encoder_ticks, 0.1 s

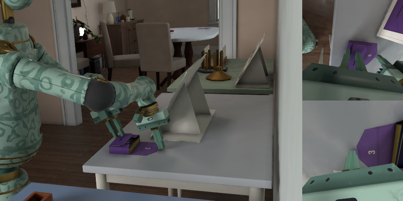R joints 82 25 -90 86 -151 97 150, 574 -136 19, 25 -11 -96, -87 40 -27, 0. L joints 54 12 -70 112 67 -119 4, 436 -31 39, 38 -18 -91, 83 -38 42, 17. Torso joints 266. Base. Camera 340 -1429 530, 15 95 -26, 98 -17 -5
2984,2337,1024,3029,325,3149,3755,0,2658,2183,1252,3324,2813,694,2098,17,266,0,0,2048

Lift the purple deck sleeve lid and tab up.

2982,2339,1022,3049,325,3157,3763,0,2657,2183,1252,3320,2807,702,2092,16,266,0,0,2048
